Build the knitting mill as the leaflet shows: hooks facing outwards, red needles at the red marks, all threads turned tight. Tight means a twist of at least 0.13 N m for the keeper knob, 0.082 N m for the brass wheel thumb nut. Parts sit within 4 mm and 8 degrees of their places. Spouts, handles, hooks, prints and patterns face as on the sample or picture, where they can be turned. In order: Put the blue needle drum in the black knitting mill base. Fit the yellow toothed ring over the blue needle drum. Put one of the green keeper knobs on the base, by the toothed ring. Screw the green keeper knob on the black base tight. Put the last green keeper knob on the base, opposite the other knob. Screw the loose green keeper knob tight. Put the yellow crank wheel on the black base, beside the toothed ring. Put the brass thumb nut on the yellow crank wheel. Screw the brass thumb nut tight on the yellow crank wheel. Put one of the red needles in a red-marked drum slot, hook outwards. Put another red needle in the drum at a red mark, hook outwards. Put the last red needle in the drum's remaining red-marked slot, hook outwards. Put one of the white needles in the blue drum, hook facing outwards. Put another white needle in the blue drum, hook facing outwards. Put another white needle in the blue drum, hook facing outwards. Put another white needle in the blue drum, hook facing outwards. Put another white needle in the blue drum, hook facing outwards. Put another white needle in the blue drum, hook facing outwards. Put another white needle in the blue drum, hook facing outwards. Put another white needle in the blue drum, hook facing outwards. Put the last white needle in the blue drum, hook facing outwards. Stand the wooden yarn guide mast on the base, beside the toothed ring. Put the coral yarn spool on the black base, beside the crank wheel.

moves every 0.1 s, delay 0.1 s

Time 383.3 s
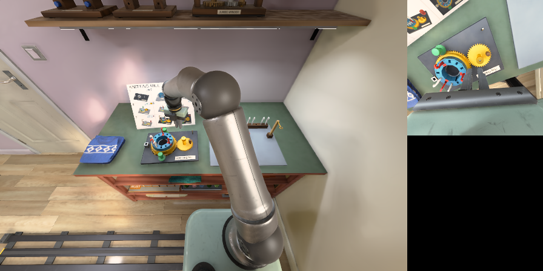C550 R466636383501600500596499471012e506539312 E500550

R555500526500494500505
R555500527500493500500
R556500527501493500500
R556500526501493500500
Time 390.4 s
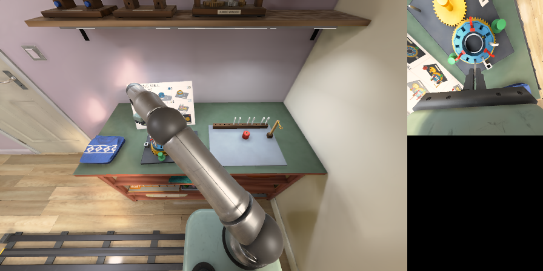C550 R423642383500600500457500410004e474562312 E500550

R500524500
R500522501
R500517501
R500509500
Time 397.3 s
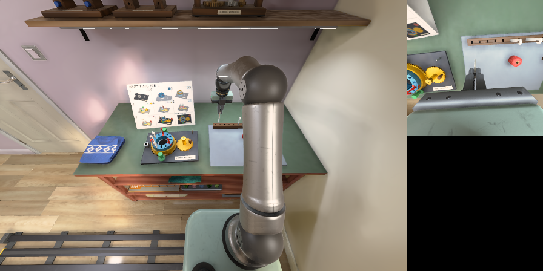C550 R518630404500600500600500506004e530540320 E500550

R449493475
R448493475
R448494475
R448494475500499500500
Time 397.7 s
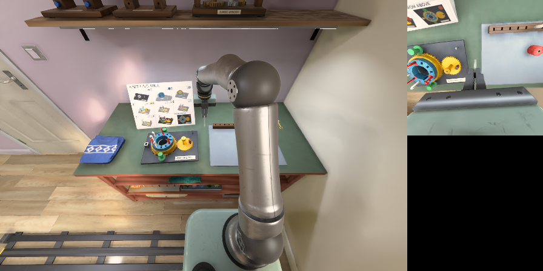C550 R496627393500600500600500506004e522535313 E500550

R448494476
R448494475
R448494475
R448493475
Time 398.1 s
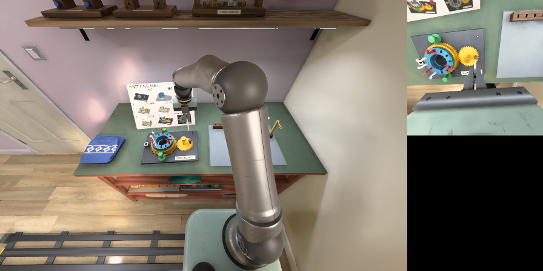C550 R473625382500600500600500506004e514534308 E500550

R448494476
R449496476
R453504477
R459515479500499500500
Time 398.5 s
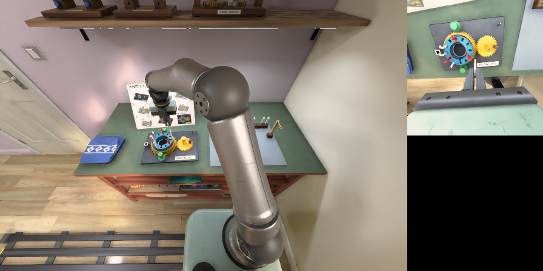C550 R450622371500600500600500506004e505535305 E500550

R470526486
R482533492
R492531496
R498523499
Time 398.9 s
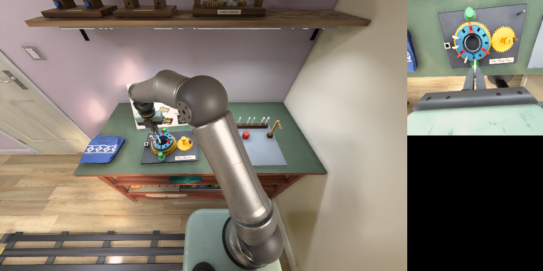C550 R436632364501600500600499507004e497540306 E500550

R500512500
hold
hold
R500500500
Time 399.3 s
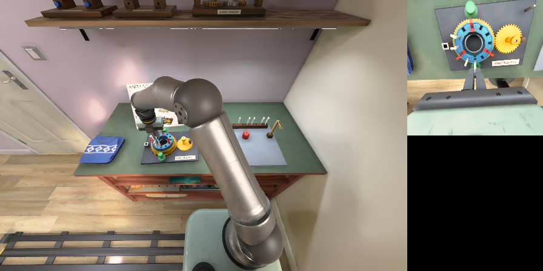C550 R435639364500600500600500507004e495542308 E500550

R500501500
R501503500
R501507500
R500511501
R500515501
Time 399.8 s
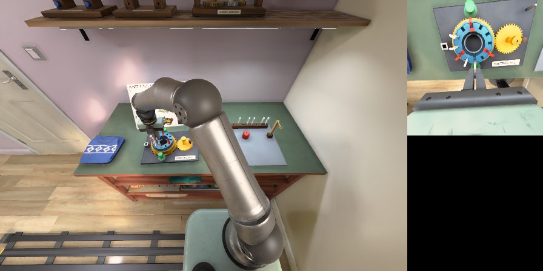C550 R436641364500600500600500507004e495542308 E500550

R500520500
R500523500
R500522500
R500518500
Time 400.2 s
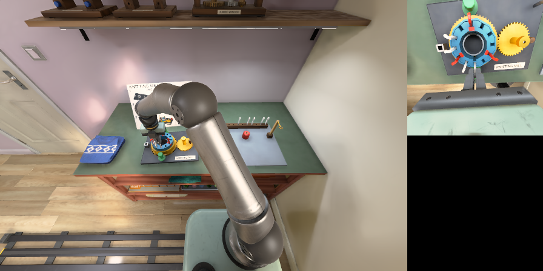C550 R436650364500600500600500507004e493545310 E500550

R500509500
hold
R500501500
hold
R500501500500500500510
R500501500500500500508
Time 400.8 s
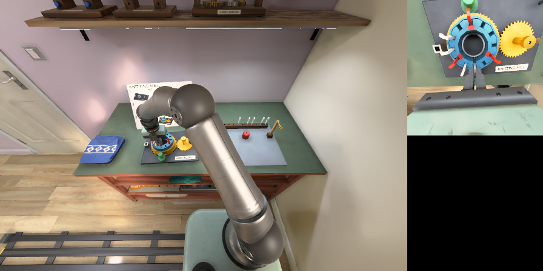C550 R436653364500600500600500507004e492547312 E500550

hold
hold
R500498500
R500489500
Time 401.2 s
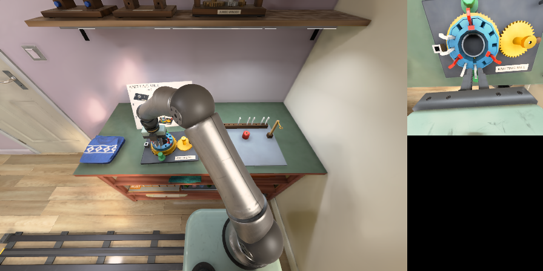C550 R436653364500600500600500507012e492547312 E500550

R501477501
R510465505
R521461510
R537472516
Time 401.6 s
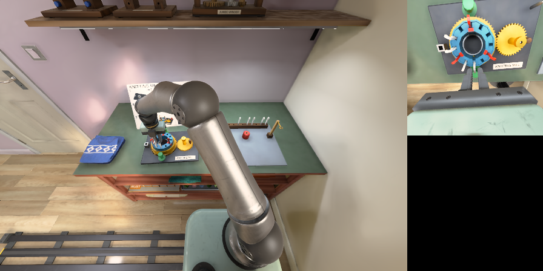C550 R438644365500600500600500507012e495543309 E500550

R549488521
R554497525500501500500
R555500525
R555500524
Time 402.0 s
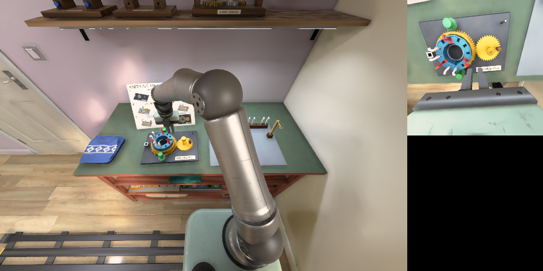C550 R457636374500600500600500507012e506537309 E500550

R555500525
R554500525500501500500
R554500525500501500505
R555500524
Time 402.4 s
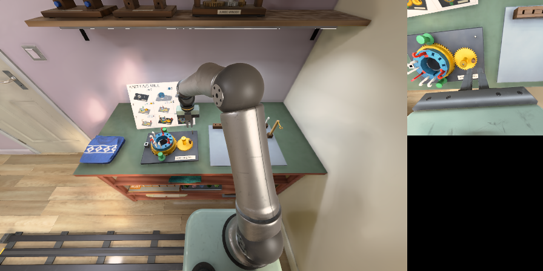C550 R481636385500600500600500506012e516536312 E500550

R555500524
R555500525
R554500525500501500500
R554500524
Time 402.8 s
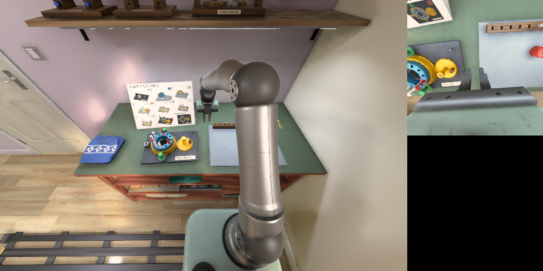C550 R505636396500600500600500506017e525538317 E500550

R555500524
R555499524
R554500525500501500500
R554500525
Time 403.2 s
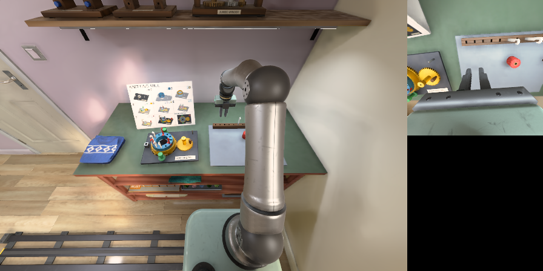C550 R529636406500600500600500505017e535542323 E500550

R554502524
R548509521
R539518518
R523523511
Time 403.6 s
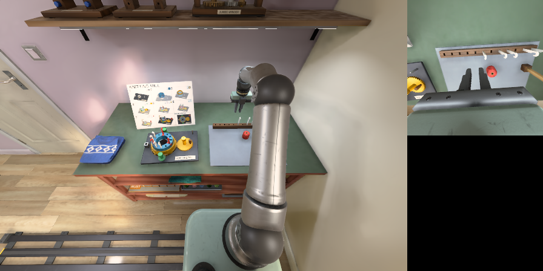C550 R552638417499600500600501504017e544551331 E500550

R509522504
R501512500
R500504500
hold
